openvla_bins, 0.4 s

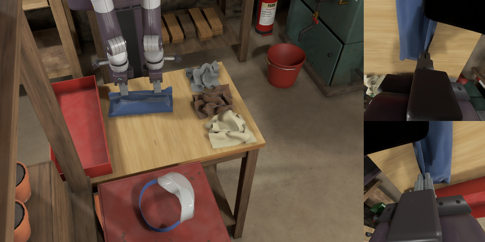R -227 -119 1489, 3 67 75, 7 74 -67, 6. L -97 -127 1492, 3 67 74, -8 -73 67, 2. Base. Camera 1874, -3 -68 -74

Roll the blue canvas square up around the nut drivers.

130 141 117 128 128 128 13 129 141 116 128 128 128 8 128 128 128
